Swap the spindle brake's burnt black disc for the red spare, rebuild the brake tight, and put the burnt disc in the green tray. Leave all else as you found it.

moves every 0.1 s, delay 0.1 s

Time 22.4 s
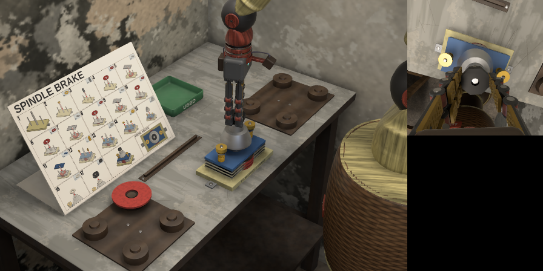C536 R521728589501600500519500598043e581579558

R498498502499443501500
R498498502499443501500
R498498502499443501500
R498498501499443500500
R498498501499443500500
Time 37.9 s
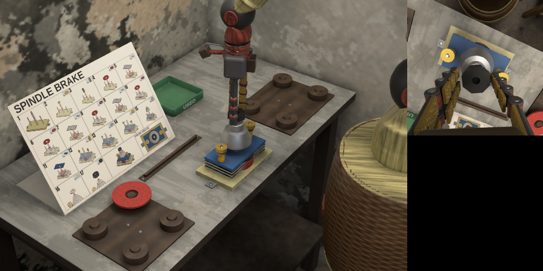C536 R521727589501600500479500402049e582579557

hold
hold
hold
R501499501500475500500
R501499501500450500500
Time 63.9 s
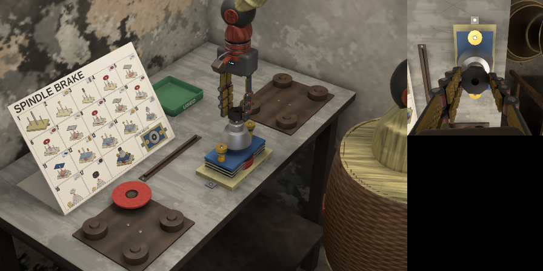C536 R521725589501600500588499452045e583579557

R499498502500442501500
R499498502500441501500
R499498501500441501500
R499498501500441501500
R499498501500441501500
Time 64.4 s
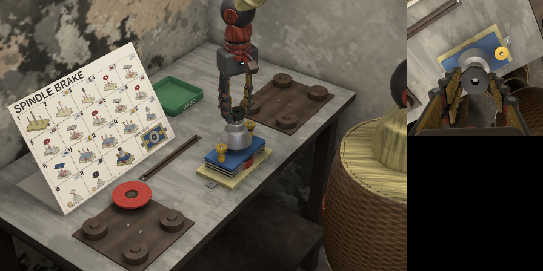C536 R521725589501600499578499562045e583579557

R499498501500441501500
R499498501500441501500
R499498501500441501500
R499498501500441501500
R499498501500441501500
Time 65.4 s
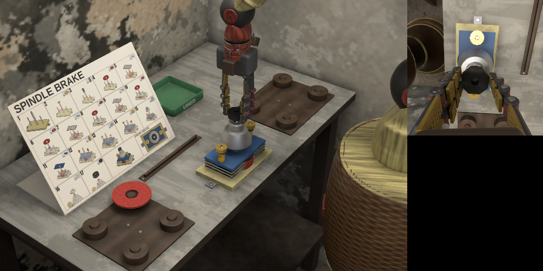C536 R521725589502600499409502542045e583579557

R499498501500442501500
R499498501500442501500
R499497501500441501500
R499497501500445501500
R499496501501465501500
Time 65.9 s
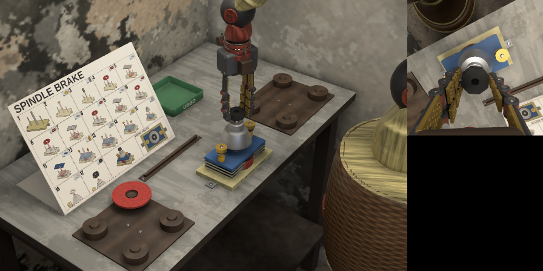C536 R521725589501600499419501441045e583579557

R499495501501486501500
hold
R500496501500499501500
R500497501
hold
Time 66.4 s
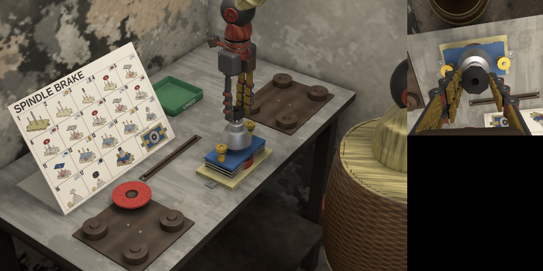C536 R521724589501600500433500426045e584579556

hold
R500499501
R500500501
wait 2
R500499501
hold
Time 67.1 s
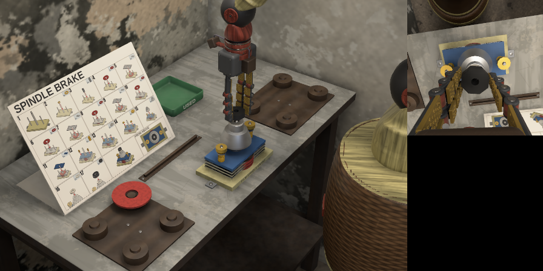C536 R521725589501600500433500426044e584579557

hold
R500496501
R500494501
R500493501
R500493501
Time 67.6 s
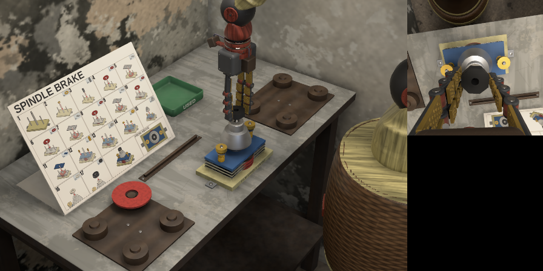C536 R521724589501600500433500426044e584579556

hold
hold
hold
R500493500
R498488499
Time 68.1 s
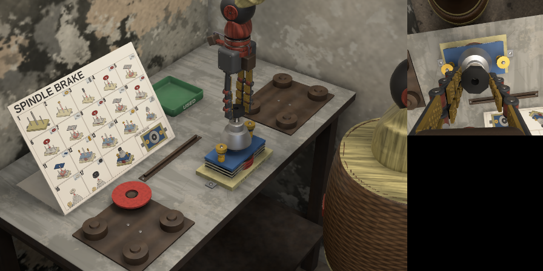C536 R521723589501600500433500426044e585578556

R491489495
R484493491500502500500
R480499490500513500500
R480505491500525500500
R474512488500533500500
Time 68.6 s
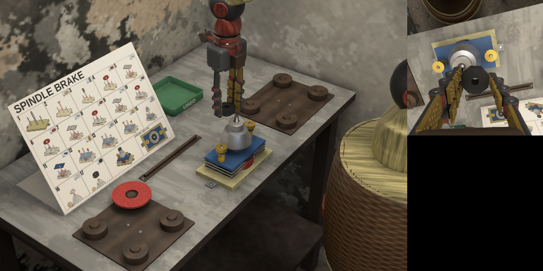C536 R512721585501600500420501440044e581579555

R466517483500538501500
R460520480500539501500
R458522480500538501500
R457522480500538501500
R458522480500538501500
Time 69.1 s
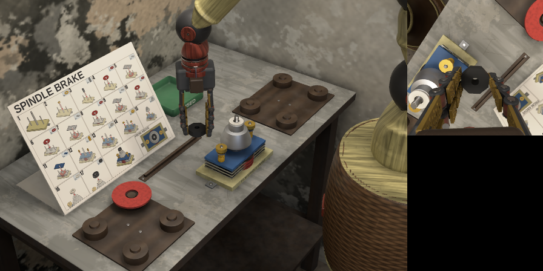C536 R494731576502600500400502498044e566586555

R462521482500540502500
R467522484500539502500
R475523488500528501500
R482525491499516501500
R488531495499507501500
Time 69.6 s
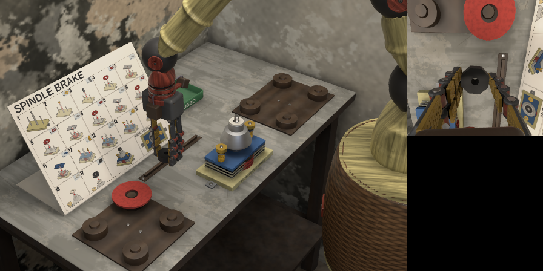C536 R475746566502600500419501558044e546600553

R492537497
R497536499500500501500
R500530500
R502519501
R502511501
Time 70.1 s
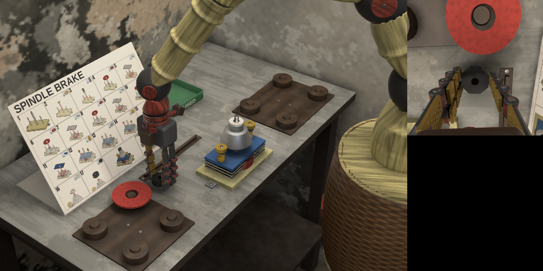C536 R472762565501600500420501560044e538610554

hold
hold
hold
R502500501500500500516
R502499501
hold
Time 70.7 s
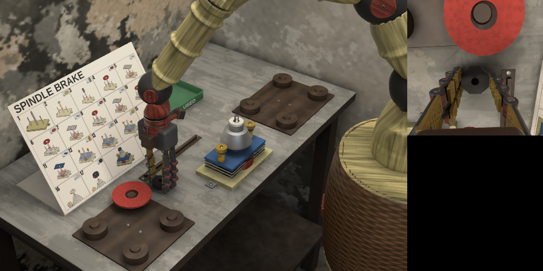C536 R472764565501600500420501560043e536612554

hold
hold
R501497500
hold
hold
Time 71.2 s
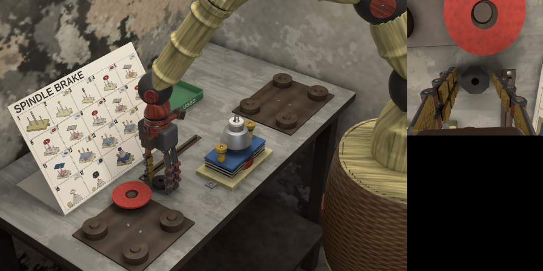C536 R472764565501600500420501560059e537612554

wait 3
R501498502
hold
R501498501
hold
hold
R501493500
R501486501
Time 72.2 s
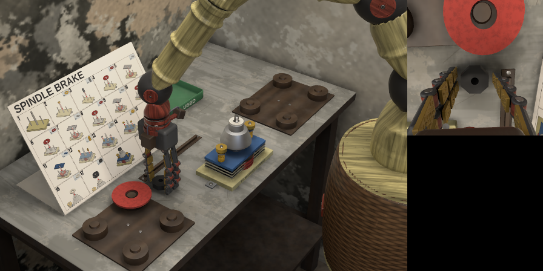C536 R472763566501600500420501560059e537612554

R501475501
R502468501
R501464500
R502464501
R505464503
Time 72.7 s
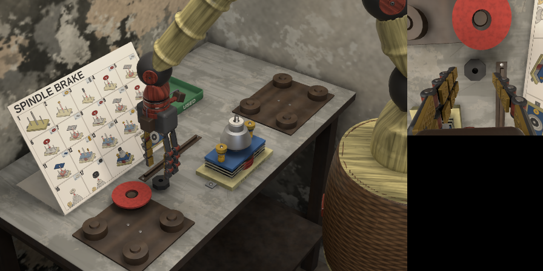C536 R472749566500600500420500560059e542604553

R510465505500501500493
R517470507500509500500
R524474510500519499500
R533477516500530499500
R541479520500538499500
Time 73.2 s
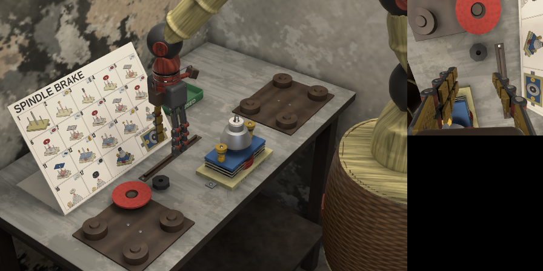C536 R480733569500600500433500574058e554593553

R547482522500541500500
R549483522500540499500
R549483522500539499500
R546483522500540499500
R540487519500540499500
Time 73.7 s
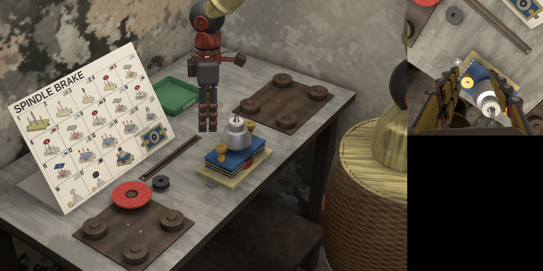C536 R505724581500600500501500600052e573582555

R533490515500538499500
R528495512500526499500
R524498511500512499500
R516503507500504499500
R508506503
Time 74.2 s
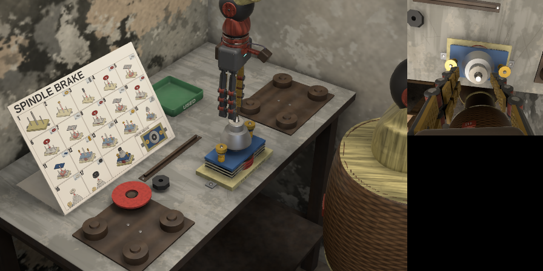C536 R520721589500600499546501589052e586578555

R503505501501500499500
hold
hold
hold
hold
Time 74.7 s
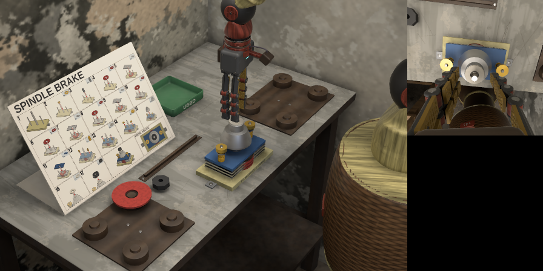C536 R521723589501600500547500588052e585578556

hold
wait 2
R501504499
R501510499
R502516499
R502519499
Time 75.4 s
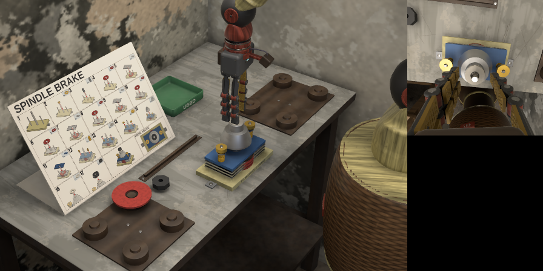C536 R521726589501600500547500588052e583579557

R502518499
R502513499
R501505500
hold
hold
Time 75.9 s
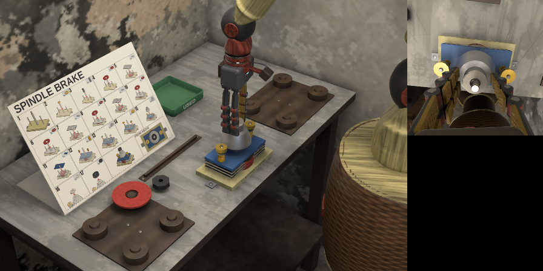C536 R521734589501600500547500588052e579582559

R501498500500500500477
hold
hold
hold
hold
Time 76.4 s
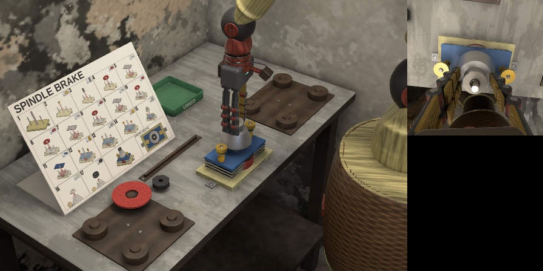C536 R521734589501600500547500588046e579582559

hold
hold
hold
hold
hold
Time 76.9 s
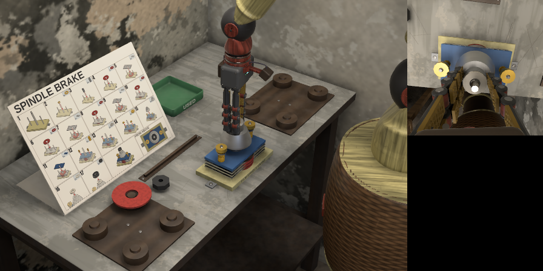C536 R521734589501600500547500588038e579582559

hold
hold
R501493500
R501486500
R501475500
R501467499
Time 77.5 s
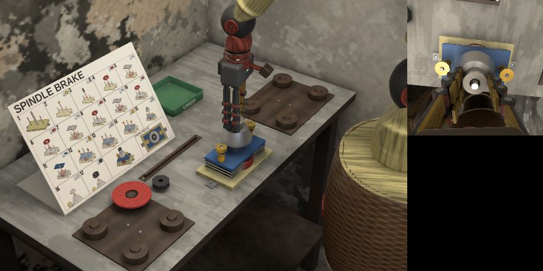C536 R521731589501600500547500588038e580581558

R501461499
R500460499
R499464498
R497470495500501500500
R495480491500507500500
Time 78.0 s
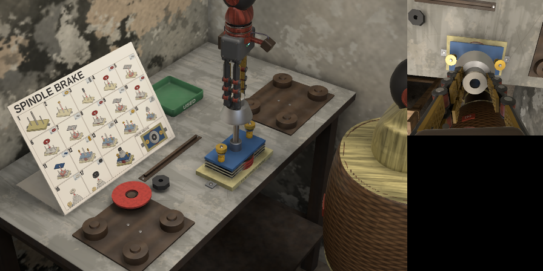C536 R521712588501600500547500588038e591575553

R492490486500517500500
R488500478499530500500
R483505472500540500500
R480509466500546500500
R478512462500549501500
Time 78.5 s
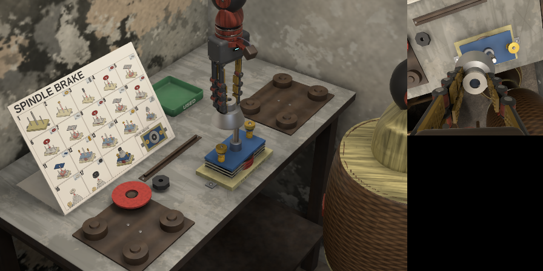C536 R514711577501600501583498555038e590575550

R478514461499550501500
R477515461499551501500
R479515465499550501500
R483516470500547501500
R488517478500536501500
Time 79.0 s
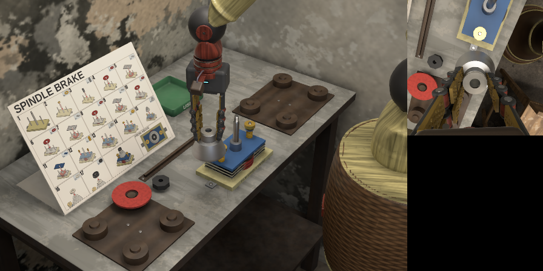C536 R502721557501600500594499467038e579579546

R492518484499524501500
R494526489499512501500
R496535493
R498541496
R500541499
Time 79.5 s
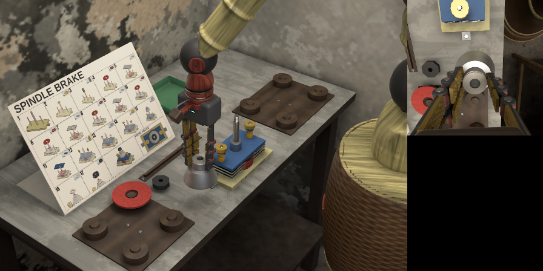C536 R498736549501600500580500440038e567585544

R502537501500500500500
R503530501
R503520501
R502511501
R501503501
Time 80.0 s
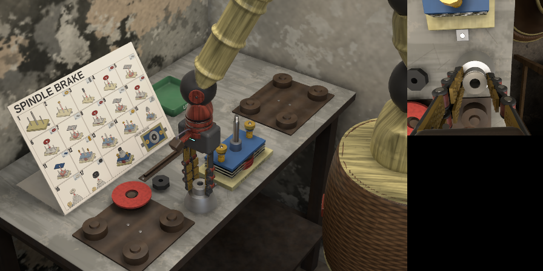C536 R498754549501600500580500440038e555595544

hold
hold
R501500501500500500514
R501499501
hold
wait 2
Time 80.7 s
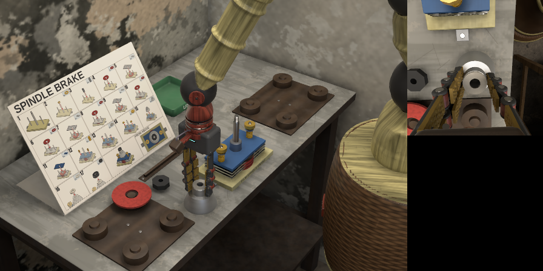C536 R498754549501600500580500440040e554596545

hold
hold
hold
hold
R501493501
R501486501
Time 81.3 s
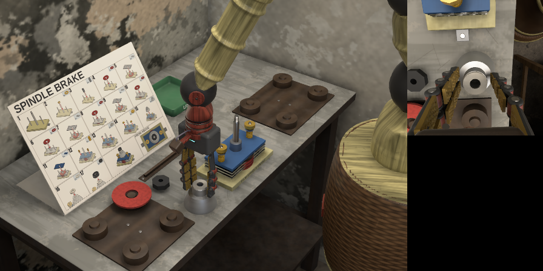C536 R498754549501600500580499440052e554596545

R501476500
R502470500
R502465501
R502465503
R504466507
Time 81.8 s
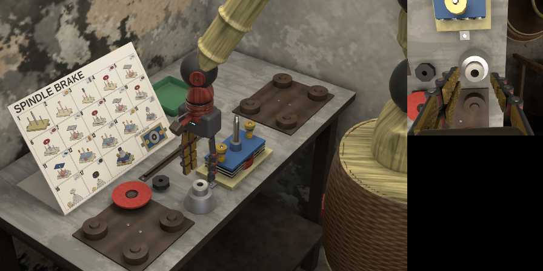C536 R498740549500600500580500440052e562589544

R508468512500501500488
R514472520500507500500
R519476528500514500500
R524483536500518499500
R528488542500520499500
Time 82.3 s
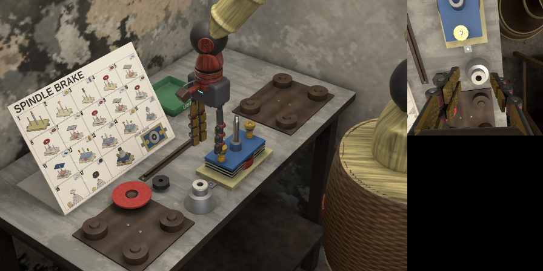C536 R504726559500600500571500430048e575581546

R530491545500520499500
R530490546501519500500
R531491545501519499500
R530492544501520499500
R529494544501523499500
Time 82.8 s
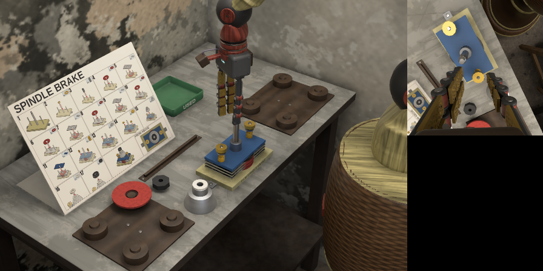C536 R519721583500600499541499409040e586577553

R528499542501523499500
R524511535501516499500
R518524526501508499500
R511533515
R505534506
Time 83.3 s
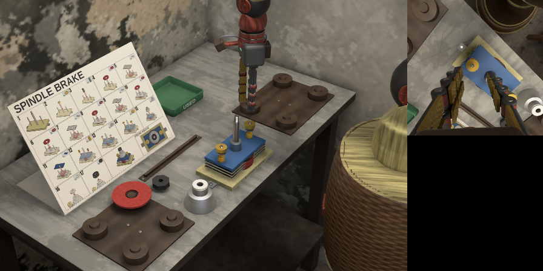C536 R530727602501600499514499401040e587579560

R502526500
R501516499
R501506499
hold
hold
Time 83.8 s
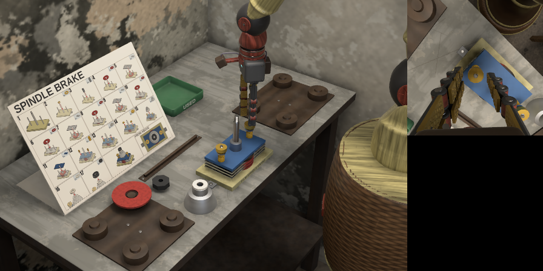C536 R531737602501600499514499401040e581584566

hold
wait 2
R501504499
R501510499
R501513499
R500511499
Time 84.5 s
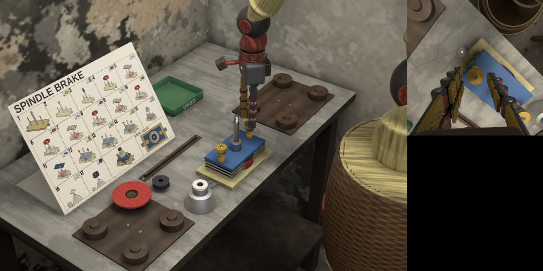C536 R531739602501600500514499401040e579585567

R501507499
hold
hold
R501498499501500501477
hold
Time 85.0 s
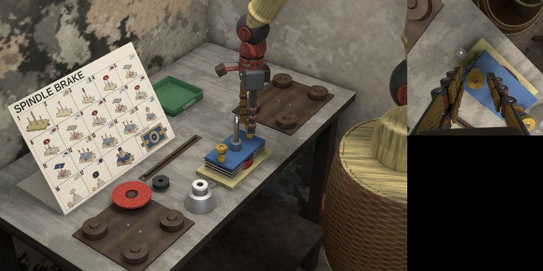C536 R531743602501600500514499401040e577587568

R500498499500500500500
R500498500
hold
hold
hold
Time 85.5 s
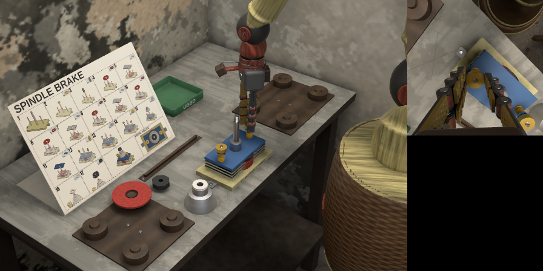C536 R531743602501600500514500401028e578586568

hold
hold
hold
hold
hold
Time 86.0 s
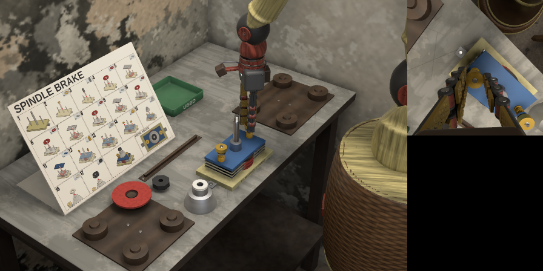C536 R531743602501600500514500401027e578586568

R501498500500476500500
R501498501500451500500
R500498501500440500500
R499498500500439501500
R499498499500439501500
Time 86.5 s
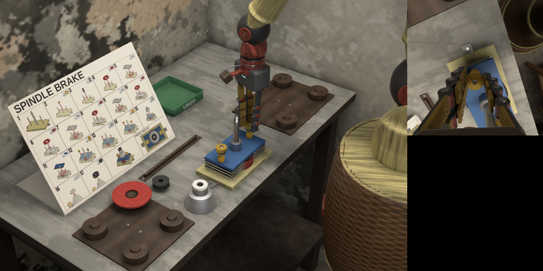C536 R531743602501600500564499423027e577587568

R499498499500440500500
R499498498500440500500
R500498498499440500500
R500498498499440500500
R500498498500440500500
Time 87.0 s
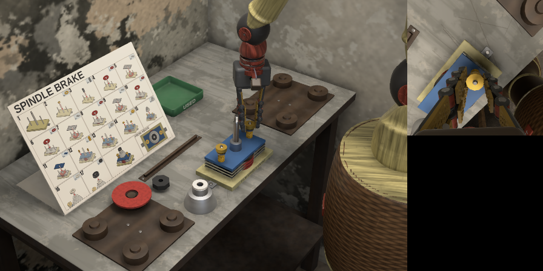C536 R531743602501600500594499533026e577586568

R501498498500440500500
R501498498499440500500
R501498498500441500500
R502498499500441500500
R502498499500441500500
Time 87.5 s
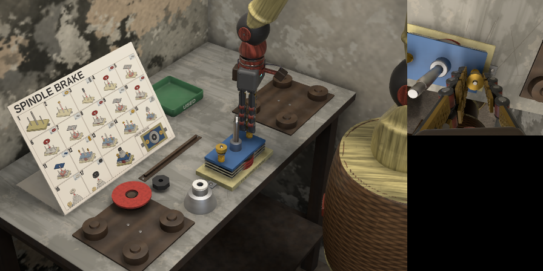C536 R531743602500600500524500597026e578586568

R502498499500441500500
R502498500500441499500
R502498500500441499500
R502498501500441500500
R501498501500441500500
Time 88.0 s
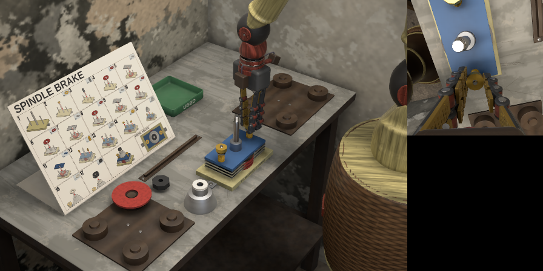C536 R531743602500600500425500566026e578586568

R501498501500440500500
R501498501500440500517
R500498502501441500500
R500498502501449500500
R500498502500490500500
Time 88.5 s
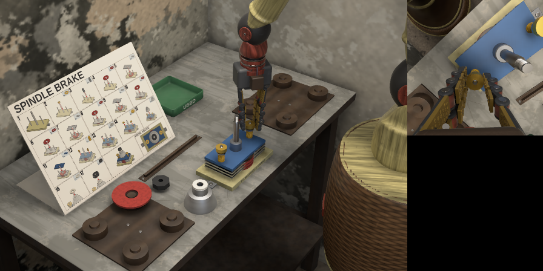C536 R531743601500600500407500463026e578586568

R499498501500534500500
R500498501501556500500
R501498500501560500500
R501498499500560500500
R501498499500560500500
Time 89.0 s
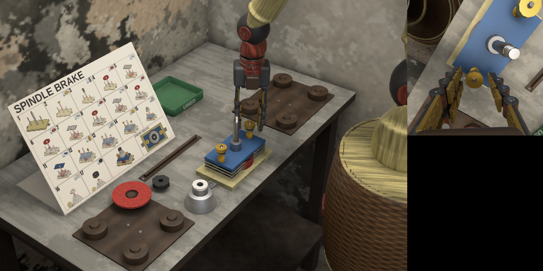C536 R531743602500600500401500511043e578586568

R501499499500560500500
R501499499500560500500
R501499500500560500500
R501498500500560500500
R501498499500560500500
